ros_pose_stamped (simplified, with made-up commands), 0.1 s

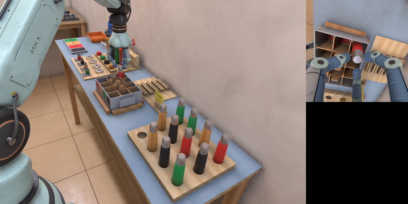R 534 187 114, 0 1 -100, 79 -61 0, 31, tips 0 -23 147, 20 11 147, -20 11 146. Base. Camera -93 -438 518, 68 47 -57, 60 -80 5
pose: {position: {x: 0.5343, y: 0.1865, z: 0.1137}, orientation: {x: -0.898, y: -0.440, z: -0.003, w: 0.003}}
gripper: {position: 0.0305}
thumb: {thumb_x: 0.0000, thumb_y: -0.0232, thumb_z: 0.1469}
index: {index_x: 0.0202, index_y: 0.0113, index_z: 0.1466}
middle: {middle_x: -0.0204, middle_y: 0.0114, middle_z: 0.1462}
base: {forward: 0.0000, left: 0.0000, turn_left: 0.000}

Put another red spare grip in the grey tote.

pose: {position: {x: 0.5210, y: 0.1530, z: 0.1395}, orientation: {x: -0.898, y: -0.440, z: -0.003, w: 0.003}}
gripper: {position: 0.0303}
index: {index_x: 0.0203, index_y: 0.0115, index_z: 0.1466}
middle: {middle_x: -0.0202, middle_y: 0.0115, middle_z: 0.1461}
base: {forward: 0.0001, left: 0.0000, turn_left: 0.000}
